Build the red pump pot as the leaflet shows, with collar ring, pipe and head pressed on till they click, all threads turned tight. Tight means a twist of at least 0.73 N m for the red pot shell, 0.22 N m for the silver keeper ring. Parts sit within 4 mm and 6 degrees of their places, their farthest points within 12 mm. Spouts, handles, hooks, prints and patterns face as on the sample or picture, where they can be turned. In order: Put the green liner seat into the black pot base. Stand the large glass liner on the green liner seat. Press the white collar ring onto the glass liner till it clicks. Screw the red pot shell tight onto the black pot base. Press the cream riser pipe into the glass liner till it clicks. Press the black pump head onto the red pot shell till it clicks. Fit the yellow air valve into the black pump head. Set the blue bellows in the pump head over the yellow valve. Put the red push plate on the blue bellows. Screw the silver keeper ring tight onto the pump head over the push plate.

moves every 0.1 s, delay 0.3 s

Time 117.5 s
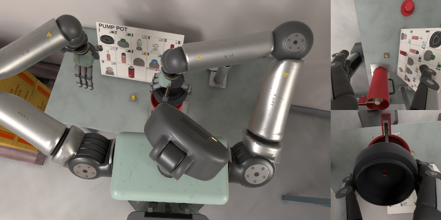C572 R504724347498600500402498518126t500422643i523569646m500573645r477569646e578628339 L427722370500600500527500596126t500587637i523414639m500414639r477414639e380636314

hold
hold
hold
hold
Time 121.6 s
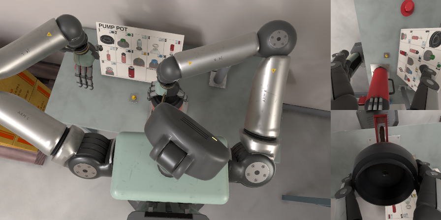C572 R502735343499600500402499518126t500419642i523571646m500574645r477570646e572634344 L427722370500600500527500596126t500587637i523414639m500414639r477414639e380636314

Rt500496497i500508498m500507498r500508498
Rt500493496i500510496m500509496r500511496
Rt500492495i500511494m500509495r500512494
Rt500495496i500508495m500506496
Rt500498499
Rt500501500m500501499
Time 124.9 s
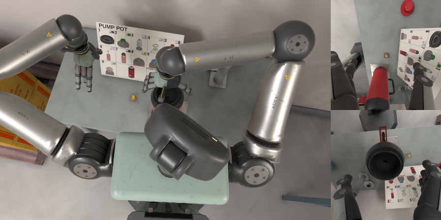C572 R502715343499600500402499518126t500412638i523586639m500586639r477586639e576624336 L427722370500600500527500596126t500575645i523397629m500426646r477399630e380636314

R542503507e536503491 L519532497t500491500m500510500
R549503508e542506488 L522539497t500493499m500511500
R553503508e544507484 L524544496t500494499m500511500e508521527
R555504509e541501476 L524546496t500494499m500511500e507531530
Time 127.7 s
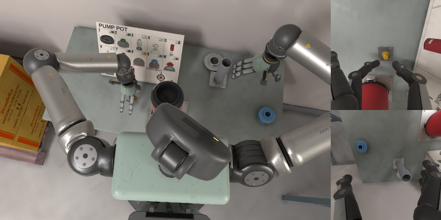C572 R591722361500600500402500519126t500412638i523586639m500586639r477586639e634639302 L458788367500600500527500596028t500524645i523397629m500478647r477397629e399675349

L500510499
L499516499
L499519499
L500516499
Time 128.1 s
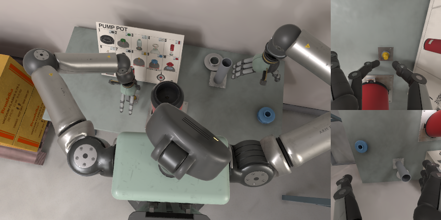C572 R591722361500600500402500519126t500412638i523586639m500586639r477586639e634639302 L458789367500600500527500596028t500524645i523397629m500478647r477397629e399676349

L500511499
L500505499501499500500
hold
hold
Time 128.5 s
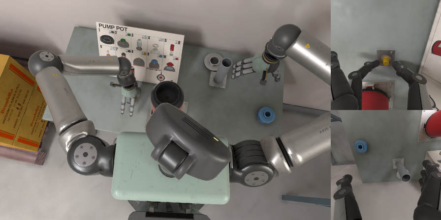C572 R591722362500600500402500519126t500412638i523586639m500586639r477586639e634639302 L458796367500600500527500596028t500524645i523397629m500478647r477397629e401680350

hold
Lt500495500m500504500
Lt500494500m500505500
Lt500494500m500505500
Lt500494500m500505500
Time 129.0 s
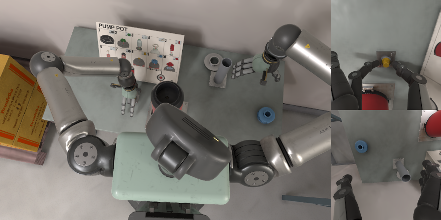C572 R591722361500600500402500519126t500412638i523586639m500586639r477586639e634639302 L458798366500600500527500596028t500524645i523397629m500478647r477397629e401681350

Lt500494500m500505500
Lt500494500m500505500
Lt500494500m500506500
Lt500497498m500504498
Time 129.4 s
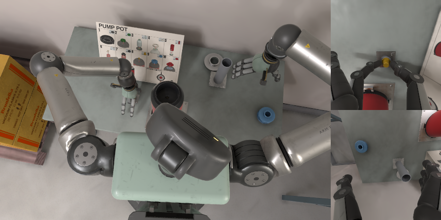C572 R591722361499600500402500519126t500412638i523586639m500586639r477586639e634639302 L458798367500600500527500596017t500518645i523397629m500483647r477397629e401681350

Lt500494497i500504503m500510495r500504503
Lt500490495i500506505m500516492r500506505
Lt500489495i500506505m500517492r500506505
Li500506505m500516493r500506505
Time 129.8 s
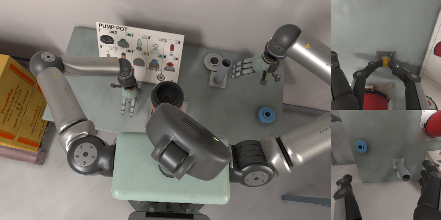C572 R591722361499600500402500519126t500412638i523586639m500586639r477586639e634639302 L458798367500600500527500596011t500514646i523397629m500486648r477397629e401681350

Li500506505r500506505
Li500507505r500507505
Li500507504r500507504
L499497499i500507504r500507504
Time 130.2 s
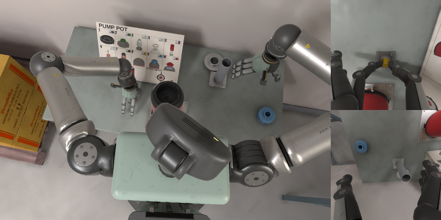C572 R591722361500600500402500519126t500412638i523586639m500586639r477586639e634639302 L458798367500600500527500596009t500513645i523404634m500487646r477404634e401681350

L499493499i500507504r500507504
L500486499i500507504r500507504
L500478499i500507504r500507504
L499469499500499500500i500506503r500506503
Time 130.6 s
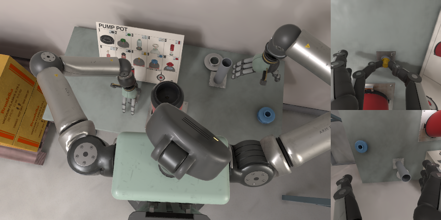C572 R591722361500600500402500519126t500412638i523586639m500586639r477586639e634639302 L458798366500600500527500596008t500513645i523412640m500487646r477412640e401681350

L499461499500497500500e494476495
L500454499500494500500e495471494
L500450499499491500500
L500447498499490500500
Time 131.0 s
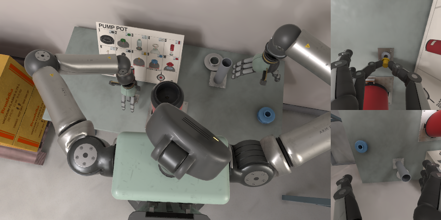C572 R591722361500600500402500519126t500412638i523586639m500586639r477586639e634639302 L458789366500600500526500597008t500513645i523420644m500487646r477420644e399676349

L501446498500489500500
L503447497500487500500e499471491
L505447496499487500500e504462490
L507448495499487500500e508456488
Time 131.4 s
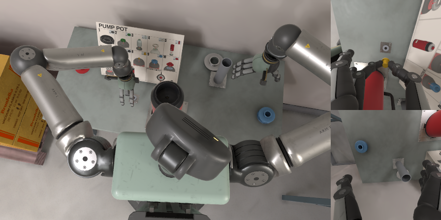C572 R591722361499600500402500519126t500412638i523586639m500586639r477586639e634639302 L458767366500600500514500599008t500513645i523421645m500487646r477422645e395664345

R500500499 L509448494500486500500e510457486
L513449492500485500500e512459485
L516450490499485500500e515461485
L520454488499486500500e517467488
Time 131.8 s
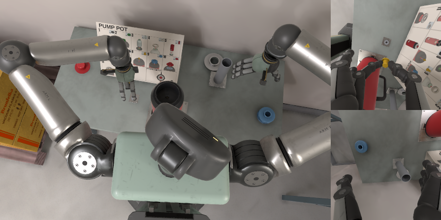C572 R591722361500600500402500519126t500412638i523586639m500586639r477586639e634639302 L460747366500600500497500600008t500513645i523422645m500487646r477422645e396648340

L525459487499487500500e521467489
L530468484499488500500e524472493
L534477482500489500500e526481500
L538485480500489500500e528488506
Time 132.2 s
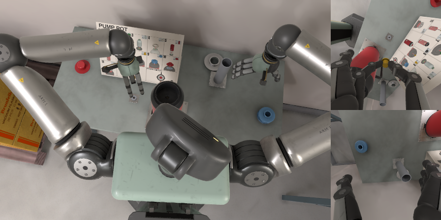C572 R591722361500600500402500519126t500412638i523586639m500586639r477586639e634639302 L467723362500600501472499596008t500513645i523422645m500487646r477422645e401631333

L542492478499489499500e533491509
L543497477499490499500
L540500478500492499500
L533504482500494499500
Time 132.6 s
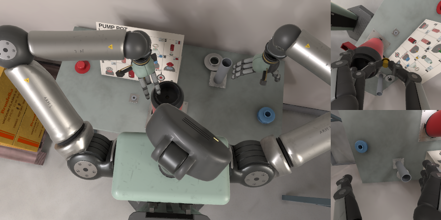C572 R591722361500600500402500519126t500412638i523586639m500586639r477586639e634639302 L482712355499600501456499590008t500513645i523422645m500487646r477422645e413621332

L524509487500496499500
L514511492
L505510495
L500507498
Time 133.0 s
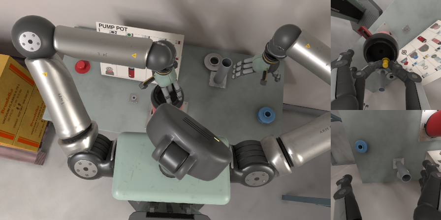C572 R591722361499600500402499519126t500412638i523586639m500586639r477586639e634639302 L500712346500600501445499583008t500513645i523422645m500487646r477422645e427619336

hold
L499501499
hold
hold
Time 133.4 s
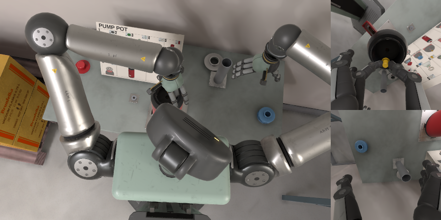C572 R591722362499600500402500519126t500412638i523586639m500586639r477586639e634639302 L504716344500600501443500582008t500513645i523422645m500487646r477422645e432621339

L498503499
L496508499
L495514499
L494520498e501508507
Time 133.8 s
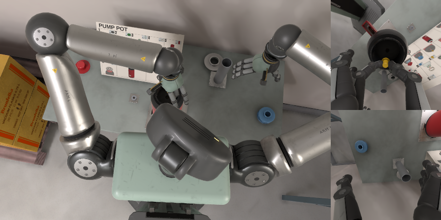C572 R591722361499600500402499519126t500412638i523586639m500586639r477586639e634639302 L504717344500600501444500583008t500513645i523422645m500487646r477422645e432621339

L495523498e503509508
L496522499
L498518499
L499512499
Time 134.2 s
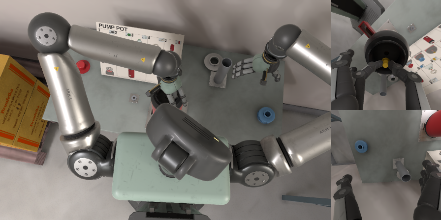C572 R591722362499600500402499519126t500412638i523586639m500586639r477586639e634639302 L503721344500600501444500583008t500513645i523422645m500487646r477422645e432624342

L499508499
L498507499
L498504499
hold
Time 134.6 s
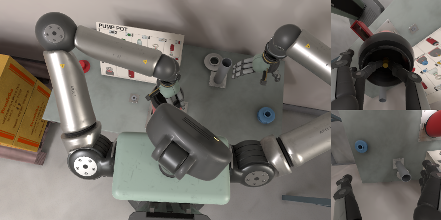C572 R591722362499600500402499519126t500412638i523586639m500586639r477586639e634639302 L502731344500600500444500583008t500513645i523422645m500487646r477422645e433628345

hold
Lt500495498m500509497
Lt500499500m500501500
Lt500501500m500499500
hold
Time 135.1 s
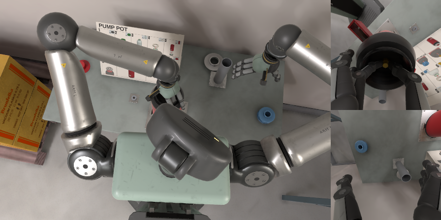C572 R591722361499600500402499519126t500412638i523586639m500586639r477586639e634639302 L502732344500600501444500583008t500513645i523422645m500487646r477422645e434629346

Lt500502499m500499499
Lm500498499
Lt500505500m500495499
Lt500506500m500493499
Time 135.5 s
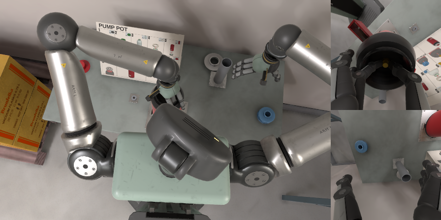C572 R591722361499600500402499519126t500412638i523586639m500586639r477586639e634639302 L502732344500600501444500583010t500514645i523422645m500486647r477422645e434629346

Lt500507500
Lt500507500m500491500
Lt500508500m500489500
Lt500509501m500488501
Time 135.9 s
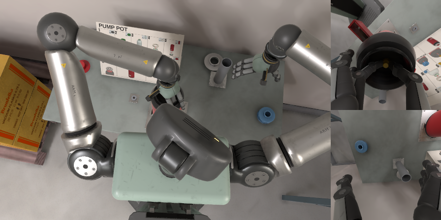C572 R591722361499600500402499519126t500412638i523586639m500586639r477586639e634639302 L502732344500600501444500583009t500514644i523422645m500488646r477422645e434629346

L498502499499500500500m500487500
Lt500510502m500485501
Lm500484501
Lt500511502m500483501
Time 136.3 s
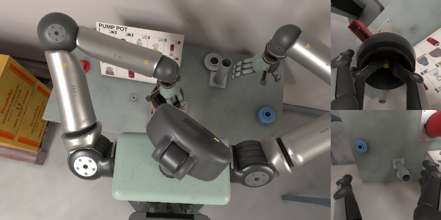C572 R591722361499600500402499519126t500412638i523586639m500586639r477586639e634639302 L502732344500600501444499583009t500515643i523422645m500488645r477422645e434629346

Lt500512501m500481501
Lt500512502m500480502
Lt500513502m500479502
Lt500514502m500478501
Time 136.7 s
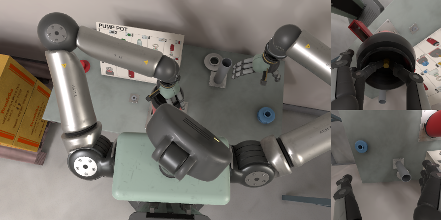C572 R591722361499600500402499519126t500412638i523586639m500586639r477586639e634639302 L502732344500600501443499582009t500515644i523422645m500489645r477422645e434629346

Lm500477501
Lt500515502m500475501
Lt500516503m500474502
Lm500474502
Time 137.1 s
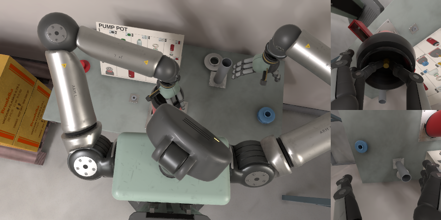C572 R591722361499600500402499519126t500412638i523586639m500586639r477586639e634639302 L502732344500600501443499582009t500515644i523422645m500489645r477422645e434629346

L499501498t500516502m500473502
L499496498m500472503
L499489498t500517503m500471503
L499482498t500515502
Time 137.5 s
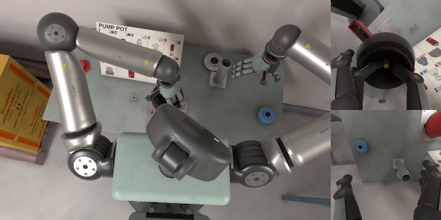C572 R591722361499600500402499519126t500412638i523586639m500586639r477586639e634639302 L502732344500600501443499582011t500516644i523422645m500487644r477422645e434628345

L499475498t500503501i500476484m500495502r500476484
L499470498t500496500m500503500e493484486
L499473498t500493499m500513499
L499480499t500496499m500504499
